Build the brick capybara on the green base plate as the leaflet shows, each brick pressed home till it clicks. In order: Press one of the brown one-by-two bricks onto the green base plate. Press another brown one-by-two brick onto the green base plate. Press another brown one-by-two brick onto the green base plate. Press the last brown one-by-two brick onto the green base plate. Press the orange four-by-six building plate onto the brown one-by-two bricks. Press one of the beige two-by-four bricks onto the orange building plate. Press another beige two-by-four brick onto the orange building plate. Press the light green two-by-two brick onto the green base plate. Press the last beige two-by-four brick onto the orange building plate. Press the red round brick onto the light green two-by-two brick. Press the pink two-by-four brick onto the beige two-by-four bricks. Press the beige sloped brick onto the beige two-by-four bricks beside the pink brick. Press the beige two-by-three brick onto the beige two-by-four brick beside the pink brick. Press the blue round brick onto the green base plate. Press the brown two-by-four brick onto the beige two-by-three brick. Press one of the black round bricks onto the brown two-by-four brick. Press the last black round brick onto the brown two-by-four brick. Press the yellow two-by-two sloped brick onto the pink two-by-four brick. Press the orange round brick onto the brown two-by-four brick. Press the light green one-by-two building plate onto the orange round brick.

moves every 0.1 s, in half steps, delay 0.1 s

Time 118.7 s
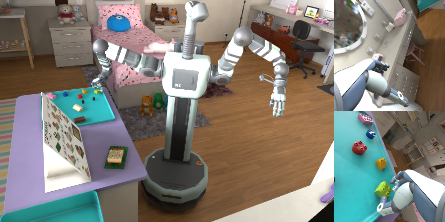C532 R391723659500600500418500558025t513513590i513565591m506536562r492534555e416622602 L643661522500600500513500599081t513510603i518411604m503410605r489410602e597583559

hold
hold
hold
Rt500502500i500497500
Rt500504500i500495500
hold
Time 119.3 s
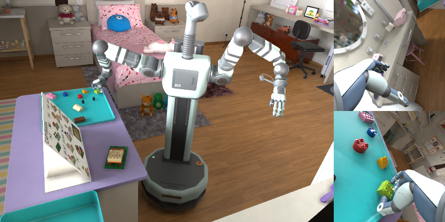C532 R391724659500600501418500558023t513514590i513564591m506536562r492534555e415623603 L643661522500600500513500599081t513510603i518411604m503410605r489410602e597583559

Ri500496500
Rt501502500i501496500
Ri501496500
Rt500499500i500499500
Rt499503499i500497499m500500499r500500499
Rt500506498i501494497m500500497r500500497
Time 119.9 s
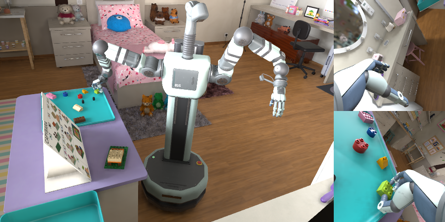C532 R391724659500600501418500558018t514517590i514559591m506536562r492534555e415623603 L643661522500600500513500599081t513510603i518411604m503410605r489410602e597583559

Rt500507498
R503492501t501508498i502491497m500500497r500500498
R503480501m500500497r500500498
R500460496i501491497r500500498
R500438487500498500500m500500497r500500498
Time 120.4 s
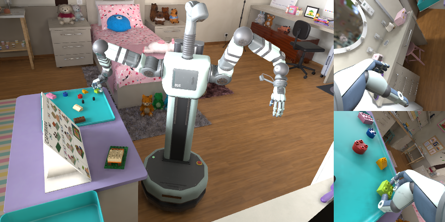C532 R391722659500600500418500558016t514519590i515558591m506537558r492534552e416622602 L643661522500600500513500599081t513510603i518411604m503410605r489410602e597583559

R495434458498496501500
R489448421498494501500m500500498r500500498
R484466392500492500500
R482484378500490500500m500501498r500501498
R484494373499488498500
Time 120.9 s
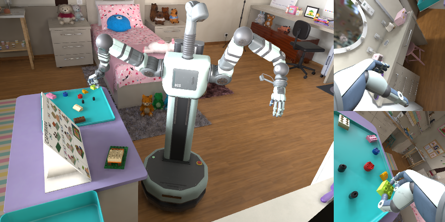C532 R388708643499600500416499554016t514519591i514558591m506537554r492534549e425609587 L643661522500600500513500599081t513510603i518411604m503410605r489410602e597583559

R488498373499486498500
R497498373500486500500
R508498372500486500500r499501499
R517496372500486500500
R527496374500488500500
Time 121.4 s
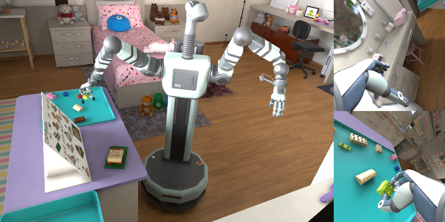C532 R385707606500600500410500543017t514519591i514558591m506538553r492535547e440605566 L643661522500600500513500599081t513510603i518411604m503411605r489410602e597583559

R537498378500488500500
R546498383500486500500
R557498387497486499500
R567500390497488499500
R575500398500488500500
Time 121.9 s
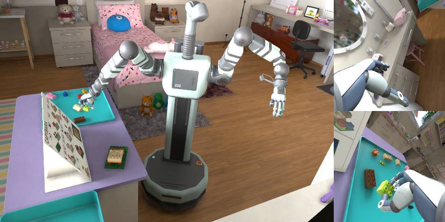C532 R396707572500600500405500531017t514519591i514558591m506538553r491536547e463605550 L643661522500600500513500599081t513510603i518411604m503410605r489410602e597583559

R582500403500488500500
R588500410500488500500e592498494
R592500414500486500500e568482512
R596500417499486498500e538470524
R596500417499488498500e518472525
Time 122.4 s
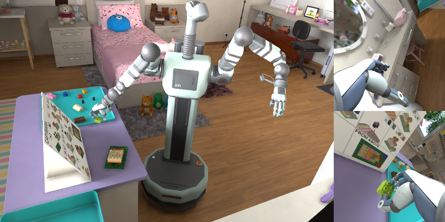C532 R420707545499600500402499520017t514519591i514558591m506538553r491536547e488604547 L644661522500600500513500599081t513510603i518411604m503410605r489410602e597582559

R596500417500486500500e503482516
R597500416500486500500e503492507
R599502415499488498500e509504496
R600502417499488498500e510516489
R595502421500488500500e512522483
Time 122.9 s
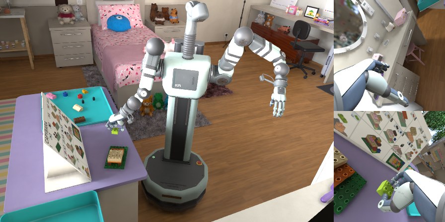C532 R447707520499600500400499508017t514519591i514558591m506538553r491536547e492600551 L644661522500600500513500599081t513510603i518411604m503410605r489410602e597582559

R587502427500490500500e508530479
R575502438499494498500e509532478
R559500452499496498500e508530480
R541500465e508524485
R524500480e510518489
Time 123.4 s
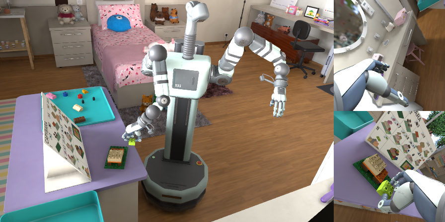C532 R470707501500600500400500500017t514519591i514558591m506538553r491536547e495607546 L644661522500600500513500599081t513510603i518411604m503410605r489410602e597582559

R514500491
hold
R498500501
hold
hold
